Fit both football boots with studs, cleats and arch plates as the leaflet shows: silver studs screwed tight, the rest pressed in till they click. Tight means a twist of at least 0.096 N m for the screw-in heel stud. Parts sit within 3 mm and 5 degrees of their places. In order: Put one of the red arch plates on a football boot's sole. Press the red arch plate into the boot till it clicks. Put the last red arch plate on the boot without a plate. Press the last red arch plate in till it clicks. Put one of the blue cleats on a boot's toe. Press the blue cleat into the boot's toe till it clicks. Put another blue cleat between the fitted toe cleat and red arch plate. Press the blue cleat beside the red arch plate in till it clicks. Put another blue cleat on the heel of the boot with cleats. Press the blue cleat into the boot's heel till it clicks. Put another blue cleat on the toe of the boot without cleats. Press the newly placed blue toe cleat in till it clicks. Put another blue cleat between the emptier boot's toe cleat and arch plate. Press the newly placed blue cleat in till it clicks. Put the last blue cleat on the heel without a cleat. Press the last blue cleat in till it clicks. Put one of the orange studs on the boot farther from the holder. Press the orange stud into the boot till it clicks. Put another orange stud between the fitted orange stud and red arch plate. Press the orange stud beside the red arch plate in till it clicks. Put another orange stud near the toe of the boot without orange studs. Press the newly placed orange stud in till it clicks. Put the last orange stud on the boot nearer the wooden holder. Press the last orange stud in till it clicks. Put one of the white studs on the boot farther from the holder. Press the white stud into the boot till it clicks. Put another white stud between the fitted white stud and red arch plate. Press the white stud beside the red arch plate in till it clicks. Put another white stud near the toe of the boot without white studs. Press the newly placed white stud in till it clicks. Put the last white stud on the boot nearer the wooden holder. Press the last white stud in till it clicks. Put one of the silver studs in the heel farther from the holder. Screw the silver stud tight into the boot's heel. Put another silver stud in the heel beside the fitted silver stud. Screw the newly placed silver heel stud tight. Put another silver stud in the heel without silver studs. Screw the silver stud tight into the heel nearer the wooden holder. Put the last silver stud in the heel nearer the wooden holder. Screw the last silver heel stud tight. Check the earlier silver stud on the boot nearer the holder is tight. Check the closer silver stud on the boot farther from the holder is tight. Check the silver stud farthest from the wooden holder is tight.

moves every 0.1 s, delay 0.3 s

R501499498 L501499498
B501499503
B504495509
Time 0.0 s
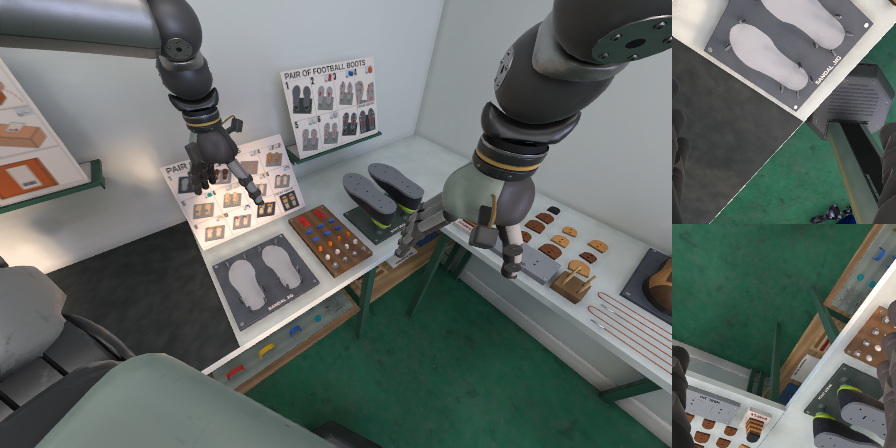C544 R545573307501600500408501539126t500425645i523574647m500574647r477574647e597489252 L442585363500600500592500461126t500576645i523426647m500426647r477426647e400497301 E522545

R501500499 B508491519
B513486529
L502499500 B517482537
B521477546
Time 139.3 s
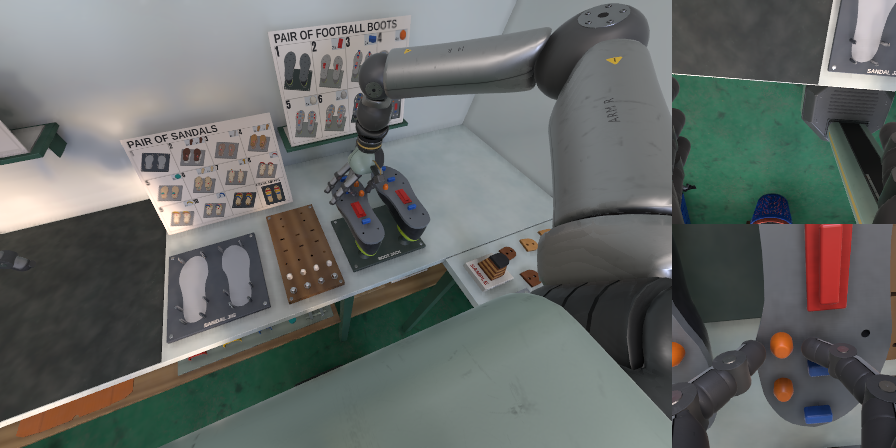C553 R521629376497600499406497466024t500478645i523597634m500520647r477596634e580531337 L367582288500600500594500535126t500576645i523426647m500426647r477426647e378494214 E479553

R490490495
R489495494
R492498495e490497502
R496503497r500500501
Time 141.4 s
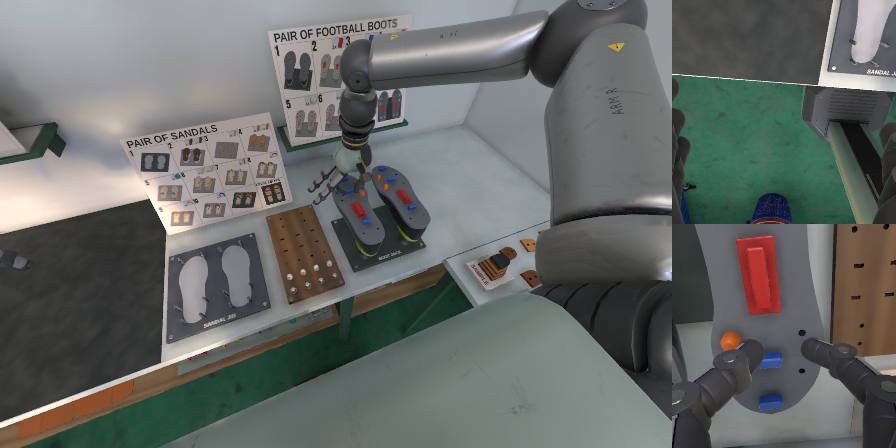C553 R510621367498600499406497466024t500478647i523601631m500519646r477601631e575527337 L367582287500600500594500535126t500576645i523426647m500426647r477426647e378494213 E479553

R462500459
R463503458
R464507458e461503501
R467516463e460507500
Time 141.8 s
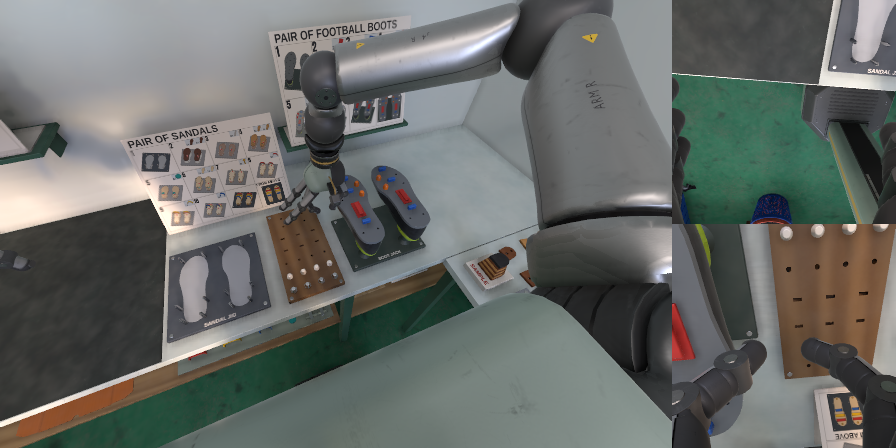C553 R493620351498600500406498466023t500479645i523601631m500519646r477601631e564525339 L367582288500600500594500535126t500576645i523426647m500426647r477426647e378494214 E479553

R471528468
R478540476
R487548485
R494548491
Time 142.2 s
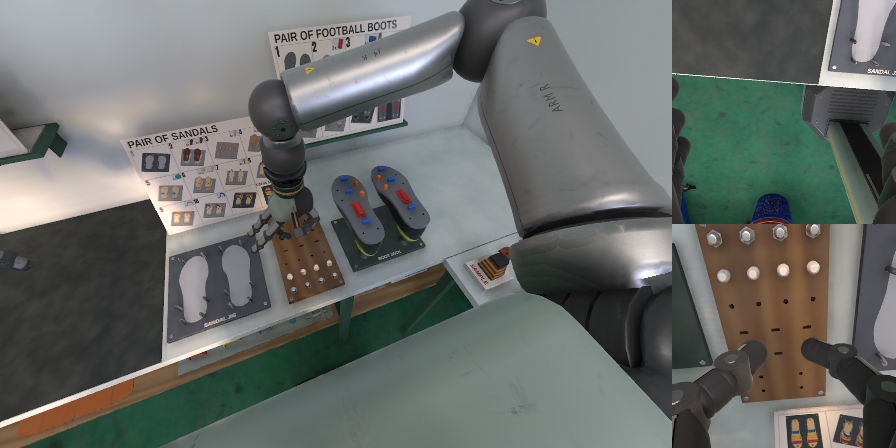C553 R477624333498600500406498466022t500479645i523601631m500519646r477601631e547527340 L367582288500600500594500535126t500576645i523426647m500426647r477426647e378494214 E479553

R499543496e489526501
R501535499
R502524500
R502514499
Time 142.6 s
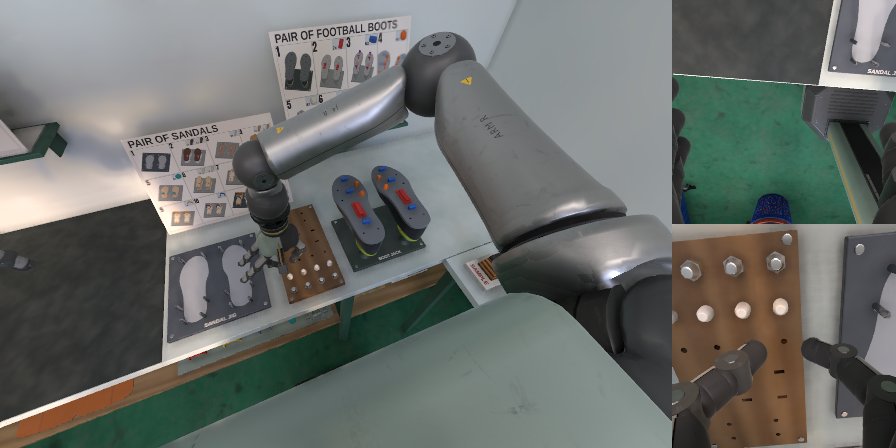C553 R469644326498600499406498466022t500479645i523601631m500519646r477601631e536540340 L367582288500600500594500535126t500576645i523426647m500426647r477426647e379494214 E479553

R501506499
hold
hold
hold
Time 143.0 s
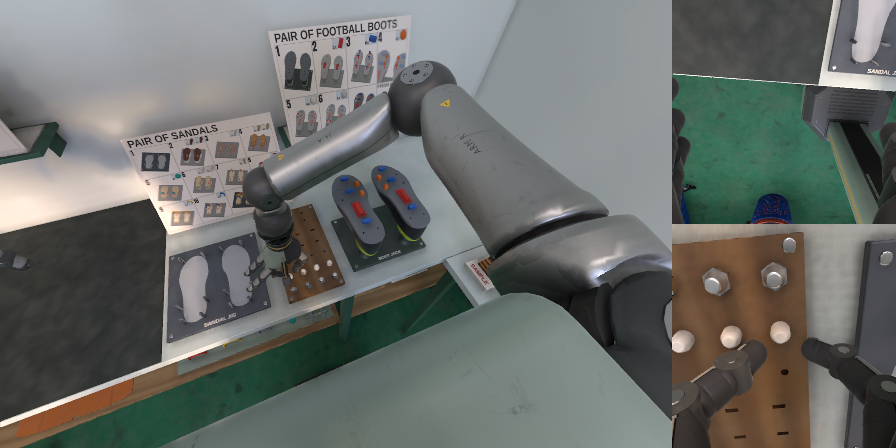C553 R469656326498600499406498466022t500479645i523601631m500519646r477601631e533547340 L367582288500600500594500535126t500576645i523426647m500426647r477426647e379494214 E479553

hold
hold
R502499500
hold
R502499500
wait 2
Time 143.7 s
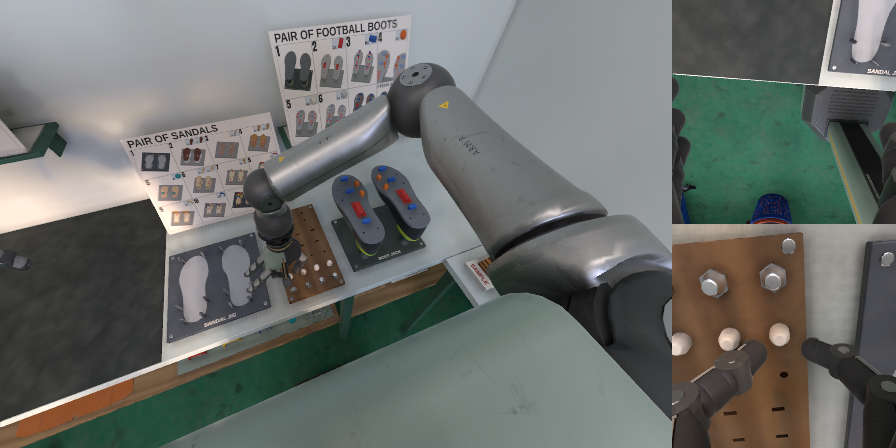C553 R469656326497600499406497465022t500479645i523601631m500519646r477601631e533547341 L367582288500600500594500535126t500576645i523426647m500426647r477426647e379494214 E479553

R501506500
R501512500
R501512500
R501509500
R502505499
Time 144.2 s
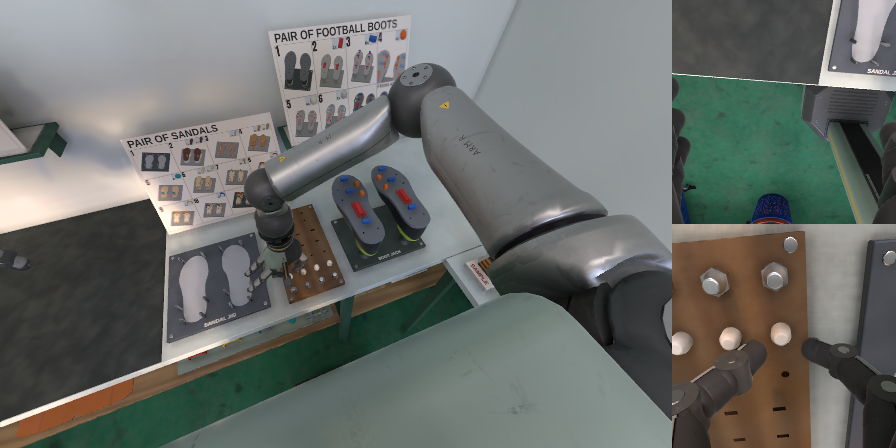C553 R469656326497600499406497465022t500479645i523601631m500519646r477601631e533548341 L367582288500600500594500535126t500576645i523426647m500426647r477426647e379494214 E479553

hold
hold
Rt500499500
Rt500502500i500502498m500499500
